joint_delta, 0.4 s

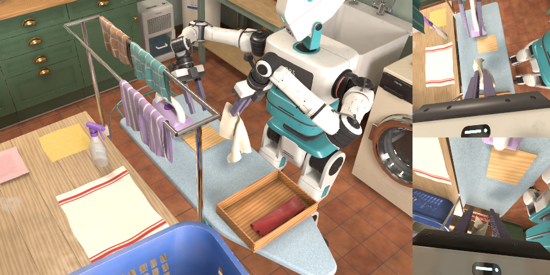R joints 74 73 -60 114 -65 72 131, 433 -198 1088, 17 62 -76, -98 7 -16, 48. L joints 99 26 -64 97 -74 93 161, 427 3 1191, 6 -43 -90, -99 8 -11, 11. Torso joints 398. Base. Camera 1276 843 2102, -49 -58 -66, -76 65 -1

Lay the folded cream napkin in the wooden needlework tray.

R514389508402547520494497 L500500500500500500500497 B500500500
